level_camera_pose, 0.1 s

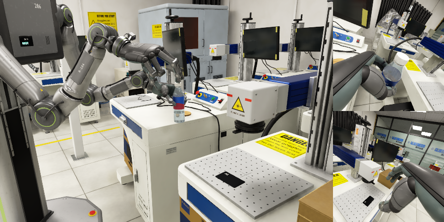R -1 136 764, 50 87 2, 69 -39 -61, 75, tips 17 9 148, 28 102 149, 7 102 149, -11 48 78, -25 47 71. L 53 321 1201, 49 56 -67, -81 0 -59, 45, tips 17 -22 148, 28 -83 149, 7 -86 148, -12 -51 67, -26 -50 61. Camera 1236, -1 29 96, 100 3 0
R500534441550587502569461439075t500500500i500500500m500500500r500500500l500500500 L513580550549556433419500441045t500500500i500500500m500500500r500500500l500500500

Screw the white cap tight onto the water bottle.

L512581568559556441429500429030t502468492i498515496m500514495
